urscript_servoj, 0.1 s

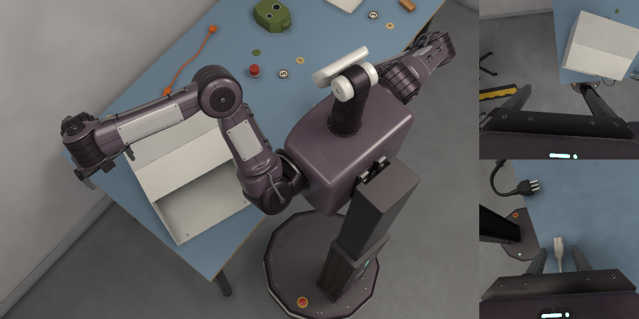R joints 17 66 -69 101 -33 -5 18, 294 -219 18, 5 46 -89, 100 -10 0, 50. L joints 150 -4 103 90 84 59 -172, 371 488 598, 0 0 -100, 0 -100 0, 110. Torso joints 887. Base. Camera -274 497 1700, 37 -22 -90, -64 -77 -7
servoj([0.2966, 1.1573, -1.2126, 1.7611, -0.5719, -0.0865, 0.3095]) # right
rq_move(139) # right
servoj([2.6107, -0.0713, 1.8014, 1.5687, 1.4661, 1.0346, -2.9962]) # left
rq_move(0) # left
set_torso([0.887])
set_base([0.000, 0.000, 0.0000])

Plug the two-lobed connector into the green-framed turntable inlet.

servoj([0.2946, 1.1497, -1.2145, 1.7505, -0.5678, -0.0861, 0.3031]) # right
set_base([0.000, 0.000, 0.0004])
